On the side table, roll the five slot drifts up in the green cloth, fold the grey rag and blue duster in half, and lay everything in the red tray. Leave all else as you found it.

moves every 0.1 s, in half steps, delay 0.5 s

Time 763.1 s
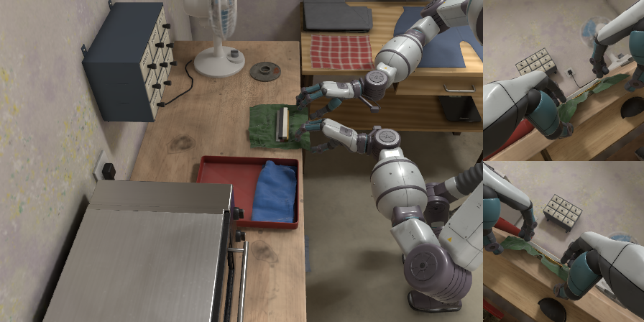C548 R546755545425566491435425492054t522521653i530595655m506595654e682720635 L543756507428566522563575481055t521480653i530405655m506405655e603736373

R487494501 L485490500
R492494500 L492484500
R496488501 L496474501
R498486501 L498474501
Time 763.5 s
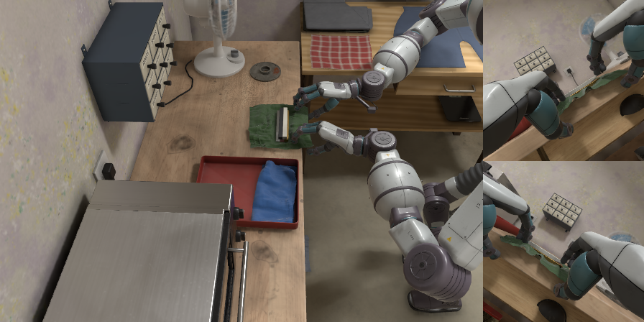C548 R543755545425566491435425492054t522521653i530595655m506595654e680721634 L540759508428566522563575481055t521480653i530405655m506405655e603735373

R498486501 L499476502e490490497
R498488499 L500480500e490490497
R500490500 L500482500e492494498
R500494500 L500488500
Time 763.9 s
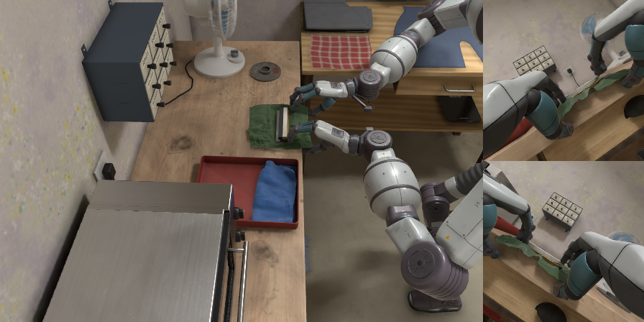C548 R540754545425566491435425492054t522521653i530595655m506595654e679721634 L537756508428566522563575481055t521479653i530405655m506405655e601734373

R500494500
L500498500
hold
hold
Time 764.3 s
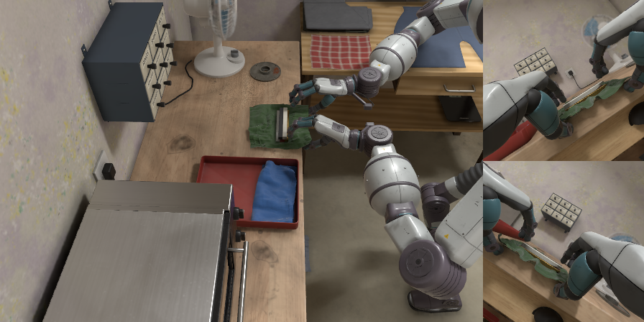C548 R540751545425566491435425492054t522521653i530595655m506595654e678720635 L537752508428566522563575480055t521479653i530405655m506405655e599732373

R502502501t500503500i500496500m500497500 L502502501t500497500i500504500m500504500
R504504501500498500500t500505500i500495500m500495500 L502502501502502501500t500495500i500505500m500505500
R504504501i500495500m500495500 L504504499i500505500m500505500
R504504501t500505500i500495500m500495500 L505504497t500496500i500505500m500505500
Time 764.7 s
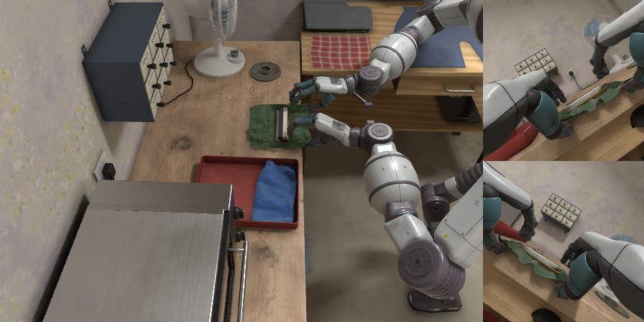C548 R540750545425566491435425492054t522521653i530595655m506595654e678719635 L537750508428566522563575480055t521479653i530405655m506405655e599732373

R504504501t500504500i500495500m500495500 L504506499t500496500i500505500m500505500
R504504501t500504500i500495500m500495500 L504504499t500496500i500505500m500505500
R504504501t500505500i500495500m500495500 L504504499t500496500i500505500m500505500
R504504501t500505500i500495500m500495500 L504504499t500496500i500505500m500505500
R504504499t500505500i500494500m500495500 L504506499t500496500i500505500m500505500
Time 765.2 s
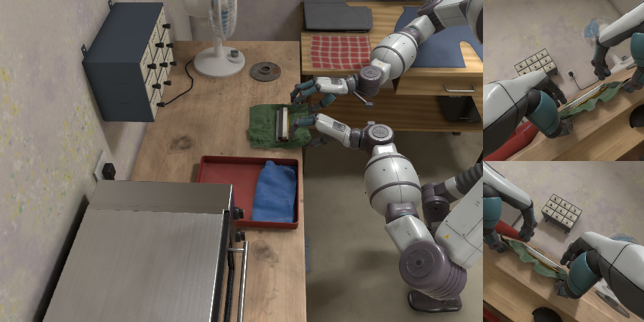C548 R541751545425566491435425492043t522525653i530589655m506590654e679719635 L538751508428566523563575481044t521475653i530411655m506411655e600733372

R504506499t499505500i500494500m500495500 L504506499t500496500i500505500m500505500
R504506501t499505500i500494500m500495500e499496504 L502504499t500495500i500505500m500505500
R504504501t500505500i500494500m500495500 L502504499t500495500i500505500m500505500
R504504501t500506500i500494500m500495500 L504504499t500495500i500505500m500505500
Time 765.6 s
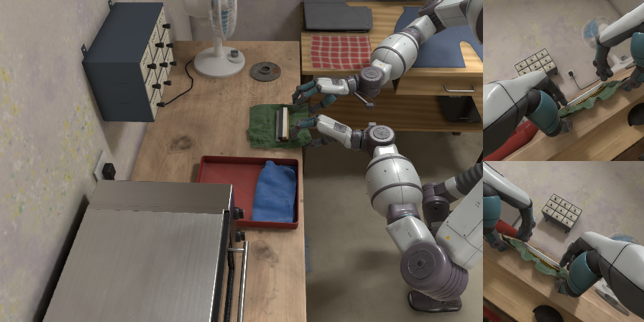C548 R542752546425566491435425492031t522531654i530583655m506583654e679719635 L538752507428566523563575481033t522470653i530417655m506417655e601733372

R504504499t500506500i500494500m500495500 L504504499t500495500i500505500m500505500
R504504501t500506500i500494500m500495500 L504504499t499495500i500506500m500505500
R506504502t500506500i500494500m500495500 L504504499t499495500i500506500m500505500
R506506502t500506500i500493500m500495500 L504504499t500495500i500506500m500505500
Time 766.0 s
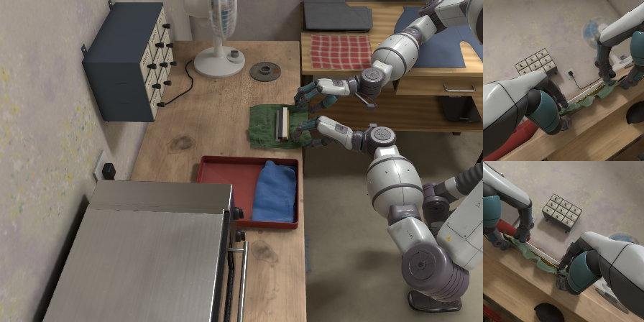C548 R543753546425566491435424492018t521537654i530575655m506577654e680719636 L539753507428566523563575481021t522465653i530423655m506423655e601734372

R504506499t500506499i500493499m500495500 L504504499t500495500i500506500m500506500
R502504499t500506500i500494499m500495500 L504504499t500495500i500506500m500506500e500496500
R502502501t500506500m500495500 L502504499t500495500i500506499m500506500e498496499
Rt500507499i500497499m500495500 L501502498t500495500m500505500
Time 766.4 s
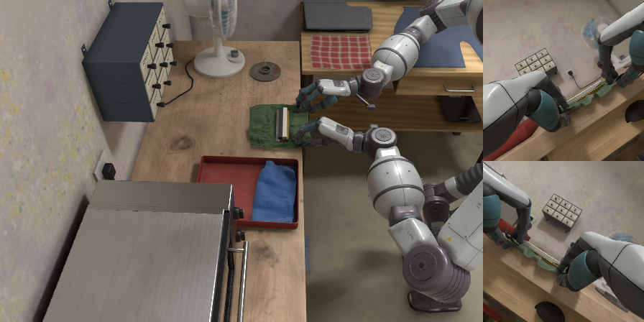C548 R544754546425566491435425492005t522544654i530568655m506571655e680719636 L540754507428566523563575481009t521459653i530430655m506430655e602734372

R502502501t501508497i499494498m500498499 Lt500493499
Rt502517495i499488496m500496498 Lt500492499m500502499
Rt503524491i499484493m501493496 Lt501493498i499505498m500504497
Rt503526490i499482493 Lt502485495i499511496m500507496
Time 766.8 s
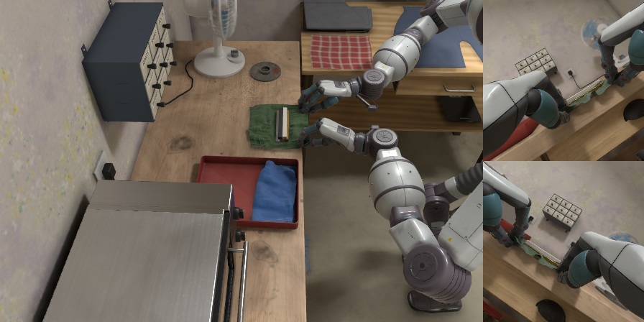C548 R544754546425565491435424492000t521547655i530564655m506564655e681719635 L541754507428565523563576481000t521454654i530436655m506437655e602734372

Lt503479492i499515494m501509495
Ri496482493 L500502500t502485495i499512496m501507497
Lt502490497i499509497m501505498
Lt502492498i499507498
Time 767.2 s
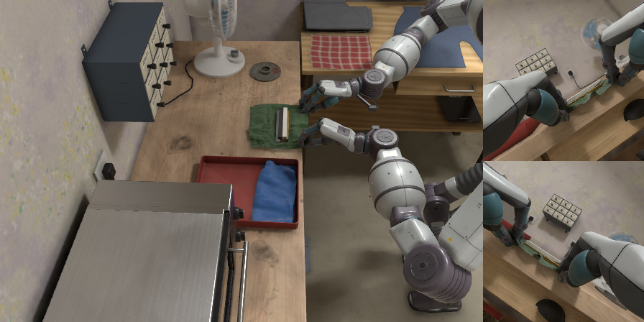C548 R545754546425565491435424492000t521549654i531564655m506563654e681719636 L541754507428565523562576481000t521452654i530436655m506436656e602734371

Lm500504498
Lt502490497i499507497m500505498
R498500501499500498500 Lt502489497i499508497
R498494501500500494500 L498496499497498495500t502488496
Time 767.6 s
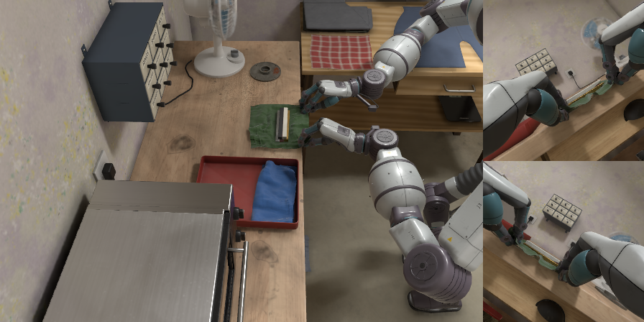C548 R545754546425565491435424492000t520551653i531563655m506563654e681719636 L541754507428565523562576481000t520451654i530436655m506437655e602734371

R496486501501500490500 L494488498496498491500t503487496i500509497
R491480502500498484500 L492482500496500484500t503485495m501505497
R489478501500498477500 L488478499496502478500i500510496
R485474502501496473500 L484474500495504472500t503484495m501505497e466462497
R481472503500496469500 L479472501494504467500t503483495i498511496e457454497
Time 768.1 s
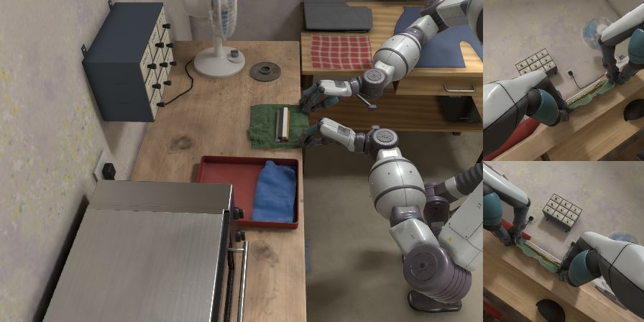C548 R545754546426567491434426492000t519551653i529563655m506563654e681718636 L541754506429566522563575480000t519452654i529437655m505438655e602734372

R474472505501496465500 L477470500495504465500t503482494i498512495m500506497e456452501
R472476503501496465500 L475474501495504465500t503482494i498513495e458454503
R470476504501496465500 L471476500495504465500t503481494i499514495e457454505
R468480504499496465500 L468478502495504465500t504480493i499514494e459454507
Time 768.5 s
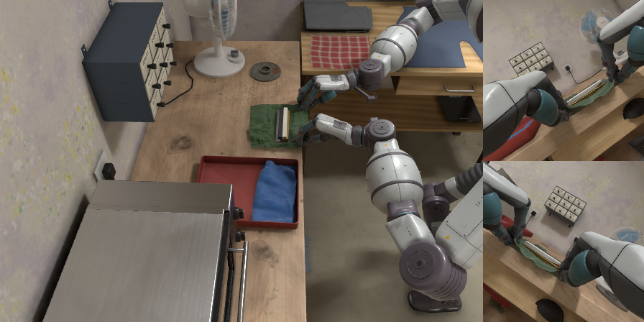C548 R543750546437577490424436491000t519551653i529563655m506563654e673710640 L539750506439577521573564477000t520451654i531437655m506439655e597729371

R466484503499498465500 L466482501495504465500t504479492i499515494m501507496e460456510
R465488501499498465500 L465486501494502467500t504478492e461458512
R464492503499498465500 L465492501494502467500t504477491i499516493e465462515
R464494503501498467500 L463492500495502465500i499517493e466464518
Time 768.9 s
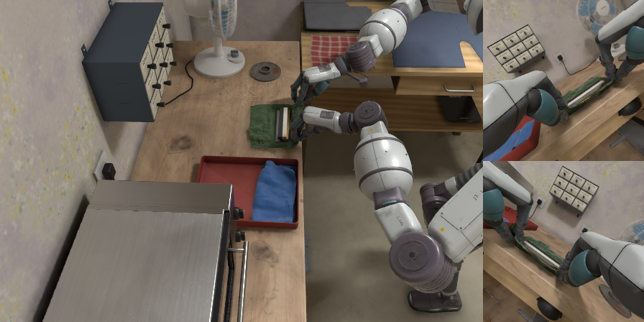C548 R538745547458590489411456488000t518551653i529564655m506563655e661700643 L534746507460590518586543472000t519451654i530437655m505439655e588720372

R466498503501498467500 L465496501495502465500t504476491e469468521
R466504501501498465500 L466500501494502467500e470472525
R466504503501498465500 L468504502494500467500i494515494e474476528
R470508502501500467500 L471508500494500467500m501506497e476480529
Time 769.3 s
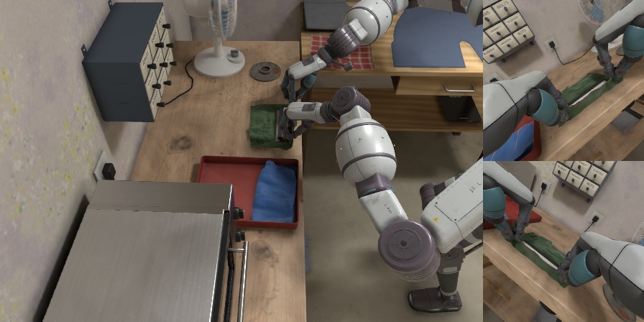C548 R532743547482598488403480486000t518552653i529564655m506563655e647696642 L528743507483597515593521469000t520451654i531437655m505440654e580711375

R475508501500500471500 L475506501496500470500
R483510502501500475500 L480506499498500477500i498517493
R489504501t505522492 L490504499499500487500
R498502501501500496500
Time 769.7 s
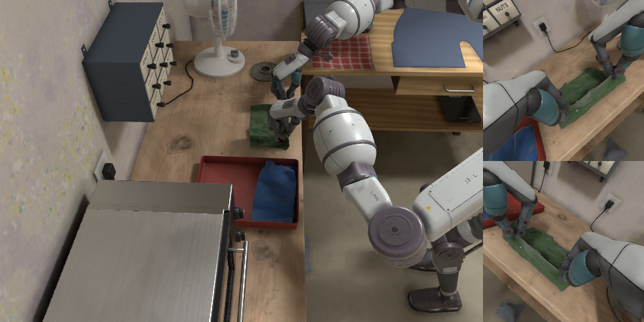C548 R526744547507599488401505484000t518552653i529564655m506564655e634695637 L522744507508599510594496467000t521450654i533438655m505441654e574705381

hold
hold
hold
R494500500500500494500 L492502498498500493500
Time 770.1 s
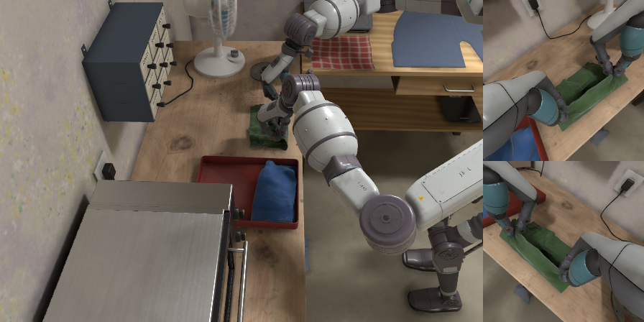C548 R522745548523596487404521484000t518552653i529564655m506564655e625696632 L519745507525596508592479467000t517450653i527436655m505439654e571703385

R487500501500500485500 L488504499497502487500
R485502502501500482500 L484502500498502483500
R485506502501500482500 L485504500499500481500
R487506501501502482500 L485504500498498483500
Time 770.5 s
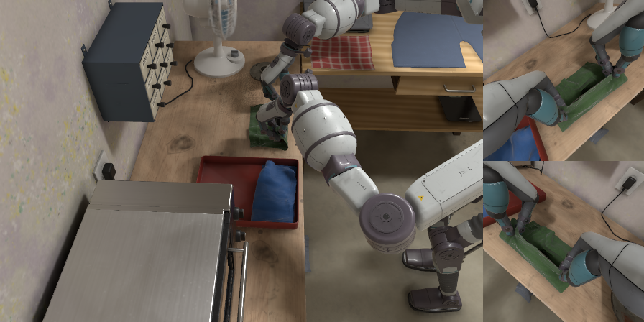C548 R523745548523596488404521484000t518552653i529564655m506564655e625696632 L519745508525597508592479467000t517450653i526435655m505439655e571703386

R489502501500502485500 L490506499497498487500
R494502500498502491500 L494502498498498491500
hold
R501500502
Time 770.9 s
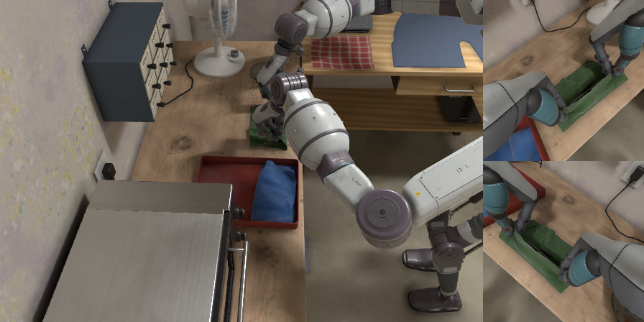C548 R520745548534593487407532484000t519552653i529564655m506564655e619696628 L517745508536593507589468467000t517450653i526435655m505439655e569702389

hold
hold
R496502501501498504500 L497504497501500504500
R493504502500498508500t504514495i500489496m500497497 L495504496504500509500t506485494i503513495m501502497
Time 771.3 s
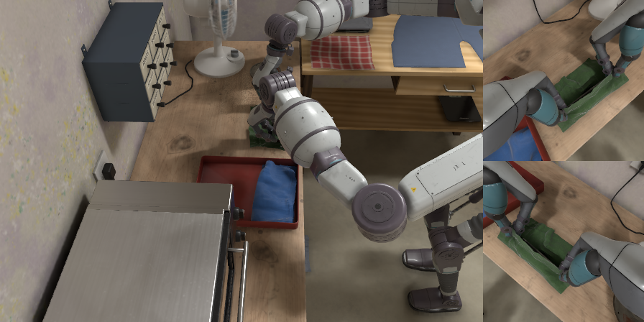C548 R519746548541590486409539485000t519552653i529564655m506564655e615696625 L516746508543590506586461469000t517450653i526435655m505439655e568702392

R493502502499498512500t503498499i501504500m500508499e513496512 L495504496505500514500t505501498i503497499m501490499
R493500502498500516500t503485500i500510499m500517500 L494500498506502516500t504513500i503485500m501483500
R496500501497500520500t503483500i500518499m500515500 L496500501507502519500t503516501i501482501m501482501
R498502499496500524500t502485500i500518498m500510500 L496500501509500521500t501514501i501485500e516506473
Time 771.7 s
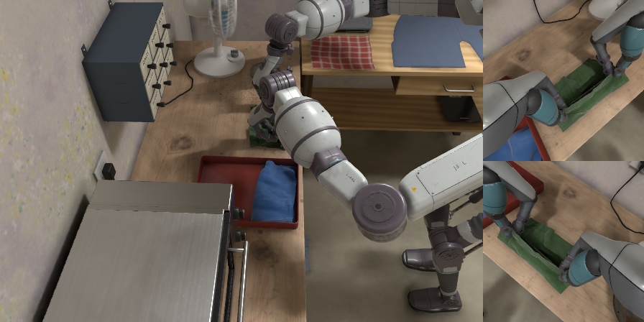C548 R519746548540591486409538484000t519552653i529564655m506564655e616696626 L516746508542591506587462468000t517450653i526435655m505439655e568702392

R494500500495500526500t500494500i500511500 L496502501508500523500t500506500i500495499
R492500500494500523500i500503500 L494502500508500523500t500501500m500499500
R490504499494500521500 L489506501507500521500
R487504501497500520500t500501500i500499500 L485502502507500519500
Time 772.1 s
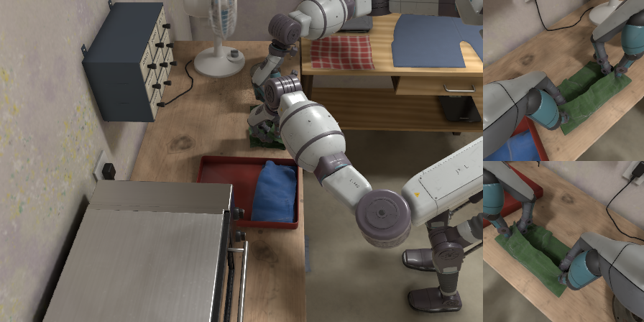C548 R517746548530594485405527483014t521540653i530571655m506578655e619696628 L514746507532594510590473466017t521460653i530424655m506423654e570704388

R487502501497500518500 L487502503506500516500
R489502501496500514500 L490502499505500514500
R491500502497500512500 L492502500505500512500
R491502502497500510500 L492502500504500509500
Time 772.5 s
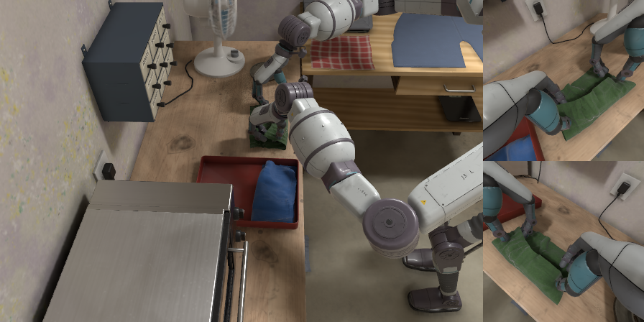C548 R515746548515597482402512483027t521534653i530582654m506581654e625697631 L512747508518597515593488465027t522466653i530419654m506418655e573705384

R496504501498500506500
L498502499501500502500
hold
hold
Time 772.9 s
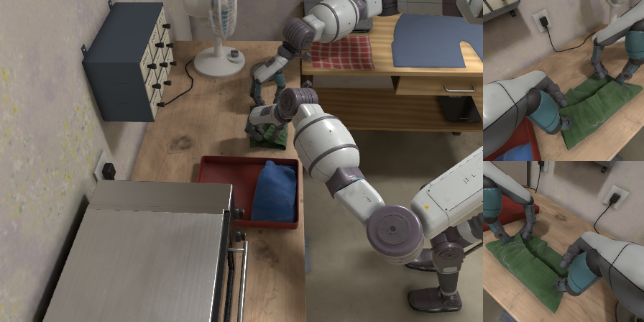C548 R512747548503598480402499483026t521535653i530582654m506582654e629699633 L509747508506598520594501465027t522466653i530419654m506418655e576708381

hold
R502490501t500497500i500503500m500503500 L500494500t500502500i500498501m500498500
R501480504t500493500i500506500m500507500 L500488500t500506500i500494501m500494500
R503470511t500490500i500509500m500510500 L502480501t500509500i500491500m500491500
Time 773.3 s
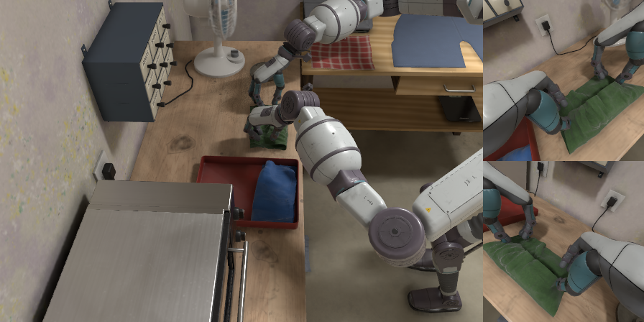C548 R511747548500598479402497483026t521535653i530582654m506582654e630699633 L508747508504598521594504465027t522466653i530419654m506418655e576709380

R509468519501498502500t500489500i500511500m500511500 L504476501t500511500i500490500m500490500
R517472538505494505500 L508474508496496501500t500511500i500489500m500489500e488484507
R522480556507492506500 L514478516494492500500t500509500i500491500m500491500
R524486565507492506500 L519484528492490500500
R524490565505492505500 L523494531488488499500
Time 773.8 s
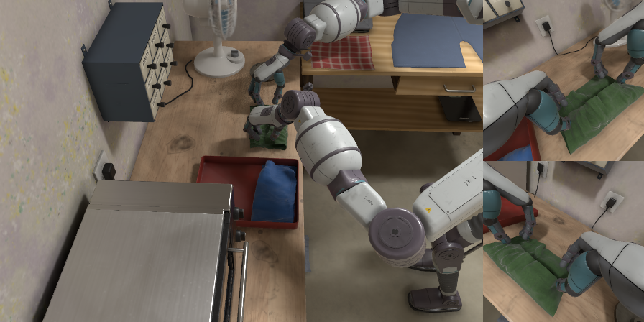C548 R511744549500598479402497483035t521530653i530586654m506586654e630698634 L508746508504598521594504465035t522469653i530415655m506414655e576708380

R524490565507492506500 L524496533488488499500
R524490563507494506500 L524498533488488499500
R529492562507494506500e550460528 L524500535487488501500
R531494560506492508500 L524504535487486501500
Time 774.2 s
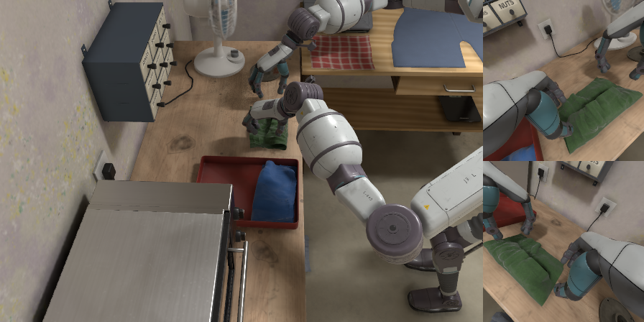C548 R515739558497599483403494478053t521521653i530595654m506595654e638692639 L510741510503598518595503469060t521482653i530402655m506402655e573706384

R536494559506494510500 L524510535489486501500
R539500556506496510500 L522514535491488502500e486502552
R536500549506496508500 L519514530491490502500
R531500539505496505500 L516512525491492502500
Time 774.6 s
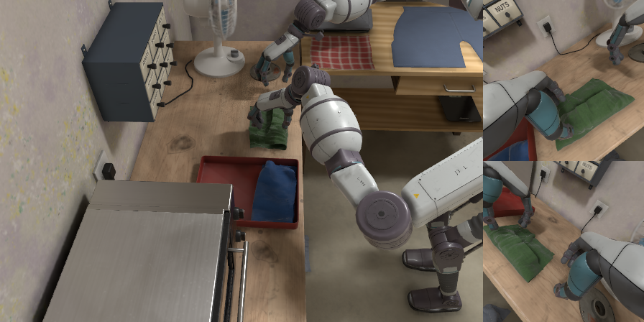C548 R520737571493599487404490473054t521521653i530595654m506595654e649685645 L515740517502599511597500477062t521483653i530401655m506401655e569706394

R521498531505496505500 L512510518494492500500
R515500521503498505500 L507508512
R508500510 L502504507498498499500
hold
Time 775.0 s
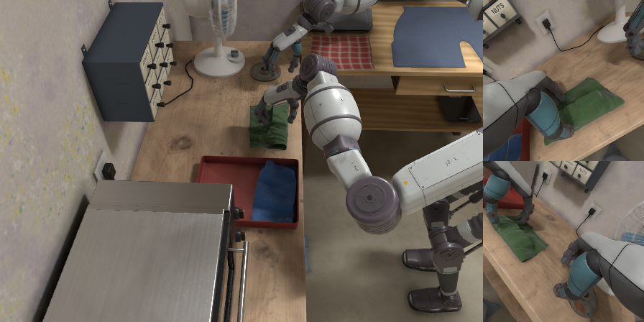C548 R528736584487599492406485469054t521521653i530595654m506596654e661677650 L520742524500600504599500487062t521483653i530401655m506401655e566707405

hold
L501500498
hold
L501504498
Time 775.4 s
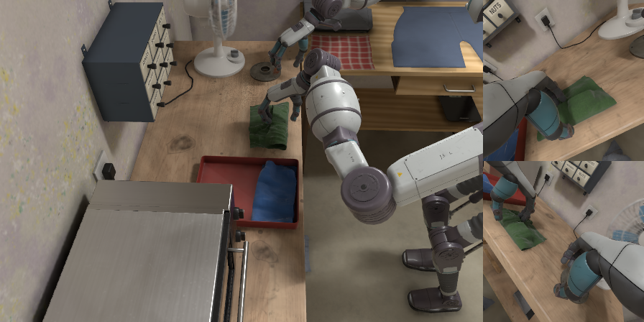C548 R532736590483598494408482466054t521521653i530595654m506596654e667673652 L522744527500600500600500491062t521483653i530401655m506401655e566708410

L501508498
L501512498
L500514500
L500514500
L500514500
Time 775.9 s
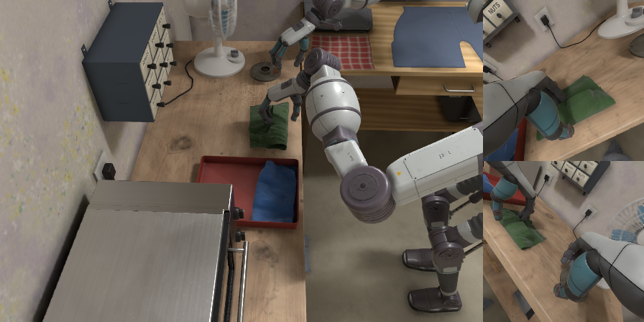C548 R532736590483598494408482466054t521521653i530595654m506596654e667673652 L522744527500600500600500491062t521483653i530401655m506401655e566708410

L500512500
L500512500
hold
hold
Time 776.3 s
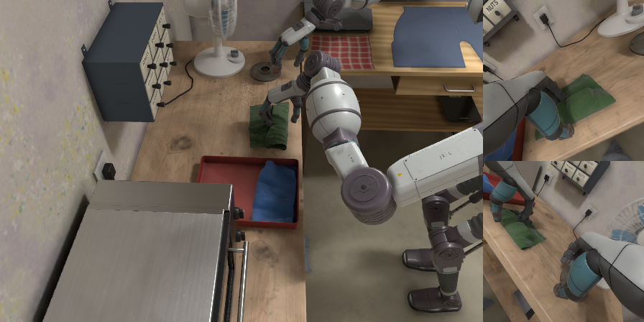C548 R532736590483598494408482466054t521521653i530595654m506596654e667673652 L522747527500600500600500491062t521483653i530401655m506401655e567709410

L500500500
hold
hold
L500504500
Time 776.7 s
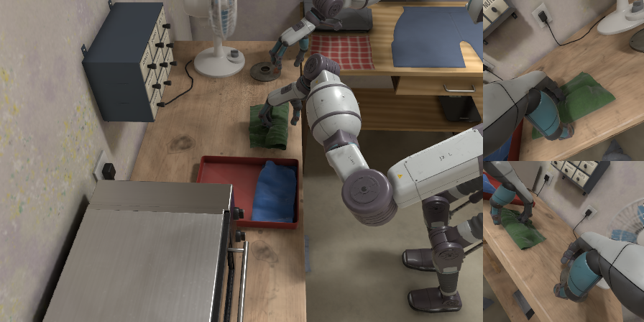C548 R532736590483598494408482466054t521521653i530595654m506596654e667673652 L522749527500600500600500491062t521483653i530401655m506401655e567711410

L500506500
L500508500
L500508500
L500508500e499498498
L500506500
R500500500 L500506500
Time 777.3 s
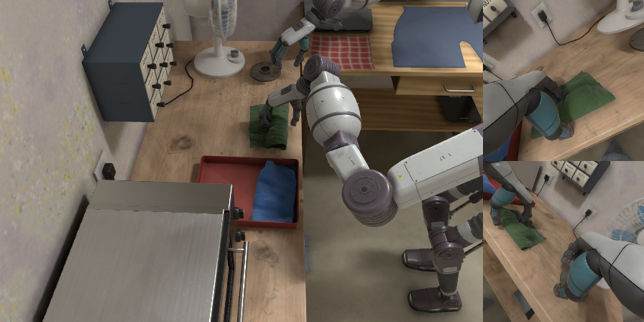C548 R532736590483598494408482466054t521521653i530595654m506596654e667673652 L522750527500600500600500491062t521483653i530401655m506401655e568711409

L500506500
L500508500
L500508500
L500500500
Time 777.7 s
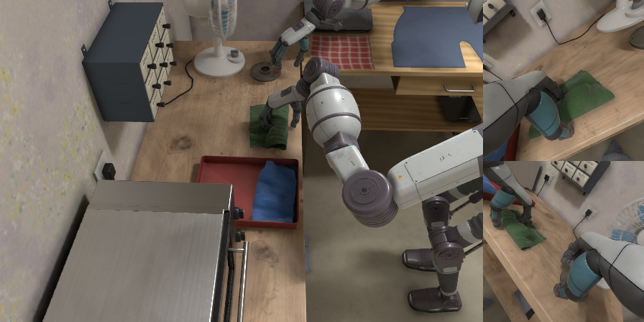C548 R532736590483598494408482466054t521521653i530595654m506596654e667673652 L522752527500600500600500491062t521483653i530401655m506401655e567711409

hold
hold
hold
hold
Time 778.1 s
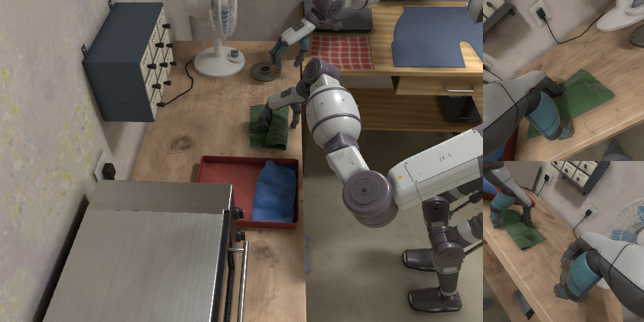C548 R532736590483598494408482466054t521521653i530595654m506596654e667673652 L522753527500600500600500491062t521483653i530401655m506401655e568711409

hold
Lt500498500m500501500
Lt500494500i500504500m500504500
L502500501t500491500i500507500m500507500
Lt500489500i500510500m500510500
Lt500489500i500511500m500511500
Lt500500499i500502500m500501500
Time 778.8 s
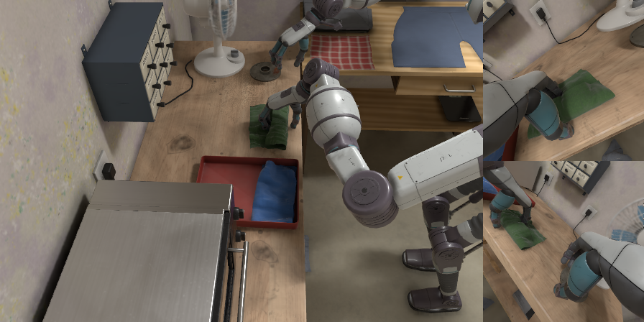C548 R532736590483598494408482466054t521521653i530595654m506596654e667673652 L522753527500600500600500491062t521483653i530401655m506401655e568711409

Lt500495499i500505499m500503499
L500502500t501489497i500508498m500505498
L500502500t501487498i500510498m500506498
L500504500
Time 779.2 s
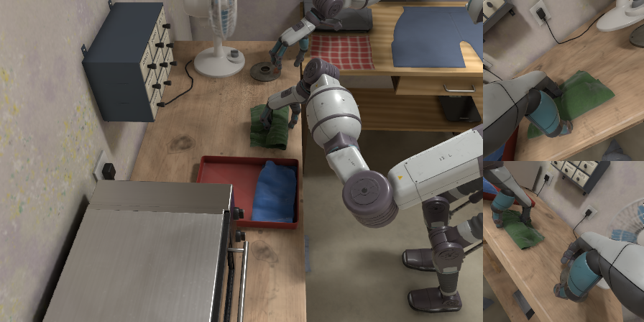C548 R532736590483598494408482466054t521521653i530595654m506596654e667673652 L523752527500600500600500491041t522472654i530410655m506410655e568712409

hold
Lm500505499
L500502500
hold
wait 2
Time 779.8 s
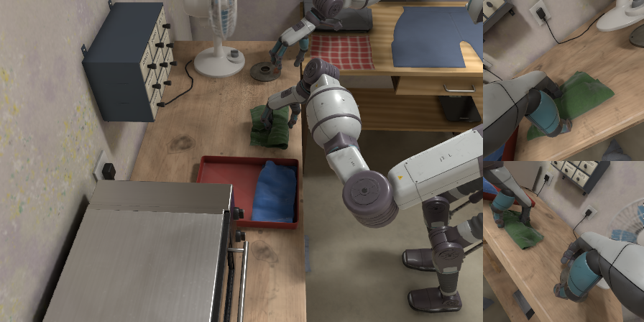C548 R532736590483598494408482466054t521521653i530595654m506596654e667673652 L523753527500600500600500491039t522471653i530412654m506411654e568712409

hold
L500504500
hold
L500502500
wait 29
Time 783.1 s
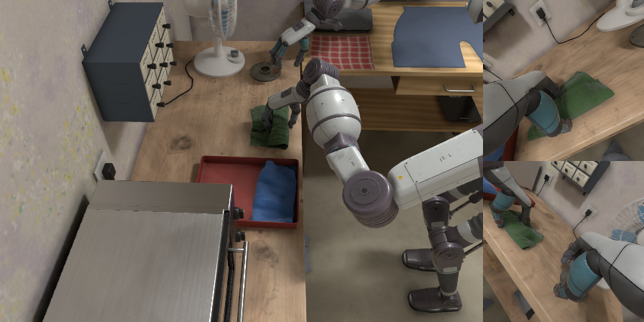C548 R532736590483598494408482466054t521521653i530595654m506596654e667673652 L523753527500600500600500491039t522471653i530412654m506411654e568712409

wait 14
L498504499500502500500
L496502501500506500500
L491502502500510500500
L487504501502514501500
L483502502502516501500
L483502502500520500500
L482502504500524500500
L482502504502526501500
L482502504502528501500
